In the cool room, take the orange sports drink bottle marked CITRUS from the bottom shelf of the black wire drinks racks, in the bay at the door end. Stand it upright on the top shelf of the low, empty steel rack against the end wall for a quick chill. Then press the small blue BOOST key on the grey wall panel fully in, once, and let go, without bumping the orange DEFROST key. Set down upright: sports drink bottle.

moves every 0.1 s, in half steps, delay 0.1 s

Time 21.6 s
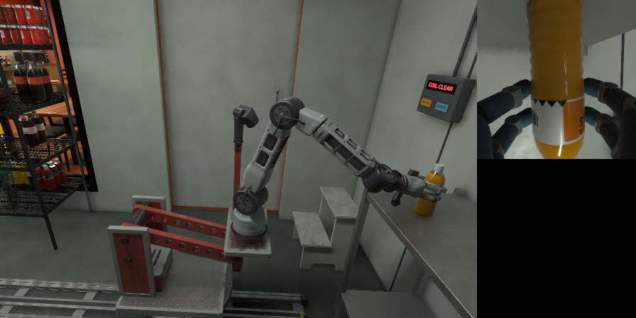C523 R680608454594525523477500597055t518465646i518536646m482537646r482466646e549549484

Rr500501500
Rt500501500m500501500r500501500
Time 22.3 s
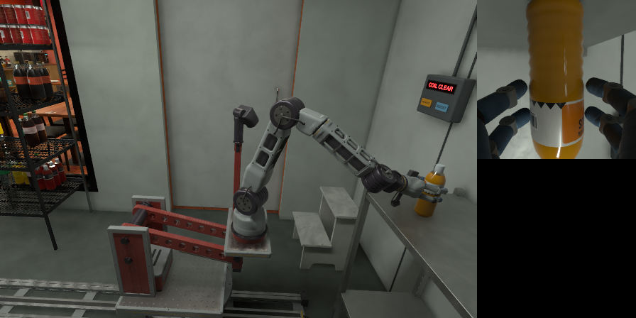C523 R680609454594526523476500597071t518457646i518544646m482544646r482458646e549549484

Rt500499500r500498500
Rr500501500
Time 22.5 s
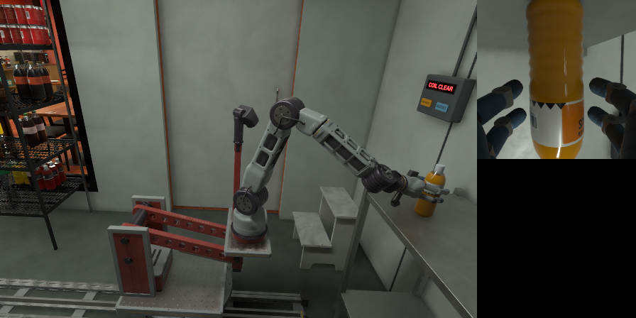C523 R680609454594526523476500597072t518456646i518544646m482545646r482455646e549549484

R490498497
R475492493
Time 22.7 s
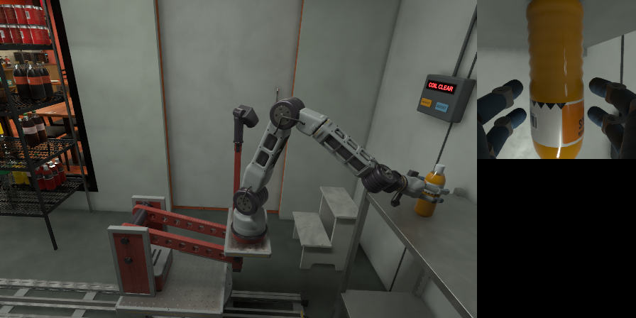C523 R678608454594526523476500597072t518456646i518544646m482545646r482456646e548549484

R455482490
R436476485
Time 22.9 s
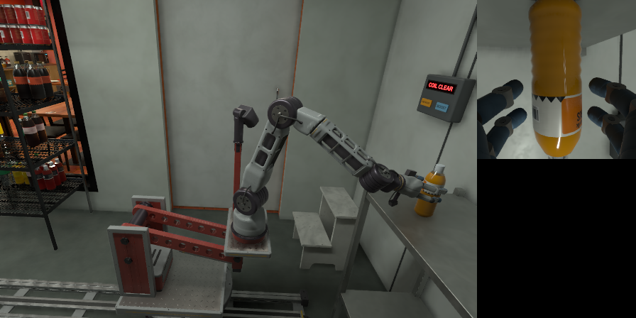C523 R675607453594526523477500597072t518456646i518544646m482545646r482456646e545548485

R422472481
R418470482
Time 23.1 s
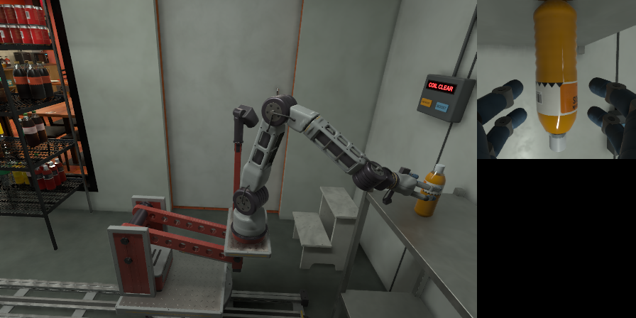C523 R666604451594526523477500597072t518456646i518544646m482545646r482456646e539547488

R433464503501502498500
R457456538501502496500
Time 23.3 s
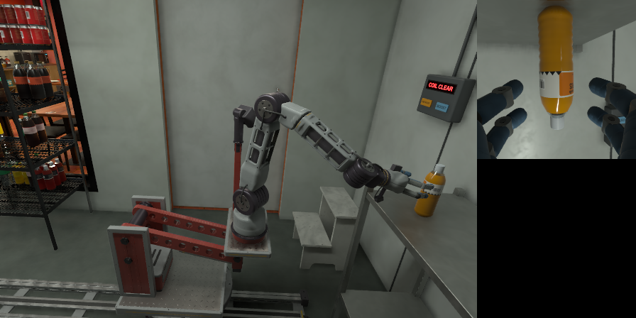C523 R658600451594525522477500597072t518456646i518544646m482545646r482456646e532545491

R484452568502502494500
R508452585501502490500
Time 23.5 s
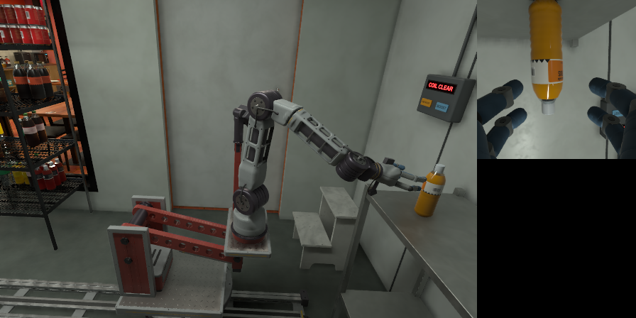C523 R656593460595522521478500598072t518456646i518544646m482545646r482456646e526545497

R525456594501502490500
R529458595503502490500
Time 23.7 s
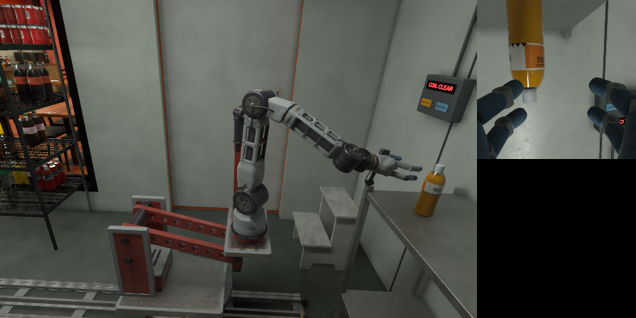C523 R660588471596518520479501598072t518456646i518544646m482545646r482456646e522544500

R529458595503502490500
R529458595503502490500
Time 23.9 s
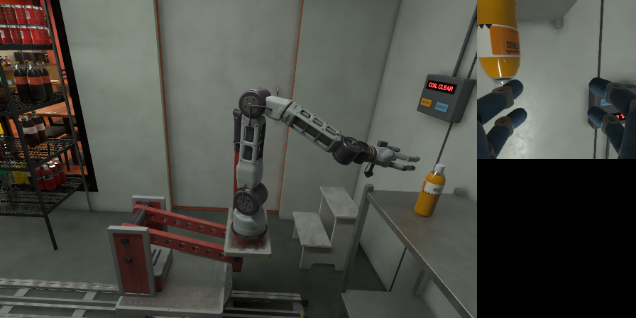C523 R663584481597514519480501598072t518456646i518544646m482545646r482456646e519544501

R530460595503502490500
R531460593501502490500
